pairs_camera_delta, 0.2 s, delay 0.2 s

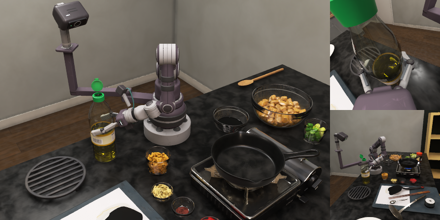R -205 47 1083, -90 26 36, 18 -54 82, 72. Camera 765, 0 -84 -55

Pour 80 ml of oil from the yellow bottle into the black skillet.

position x=+1 y=-18 z=-28 rotation rx=+0.0 ry=-3.6 rz=-2.5 grip=-5
